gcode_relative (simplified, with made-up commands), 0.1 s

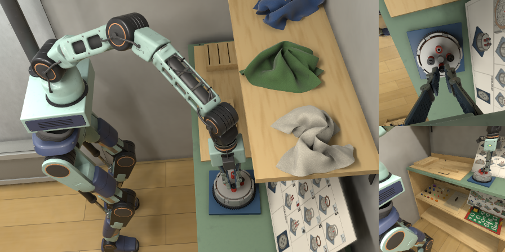R 554 -400 963, 8 -6 -100, 100 -1 8, 15. Base. Camera 476 -1106 2109, -2 63 -77, 99 -8 -9

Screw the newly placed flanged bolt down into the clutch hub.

G91 G1 X-0.3 Y-0.4 Z0.7 A-0.8 B1.2 C12.7 S14.7
